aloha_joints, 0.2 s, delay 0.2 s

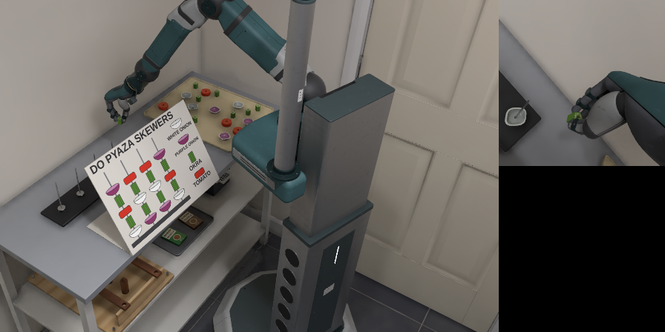R joints -29 46 101 -4 0, 588 307 175, 0 0 -100, 87 49 0, 9, tips 14 31 124, 22 55 126, 4 54 125. Torso joints 767. Base. Camera -851 987 1345, 56 -50 -66, -63 -78 5
[-0.503, 0.806, 1.756, -0.069, -0.007, 0.09, 0.014, 0.031, 0.124, 0.022, 0.055, 0.126, 0.004, 0.054, 0.125, 0.767, 0.000, 0.000, 0.000]

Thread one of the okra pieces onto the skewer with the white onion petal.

[-0.620, 0.807, 1.765, -0.073, -0.002, 0.00, 0.016, 0.039, 0.122, 0.021, 0.049, 0.123, 0.004, 0.053, 0.124, 0.767, 0.000, 0.000, 0.000]
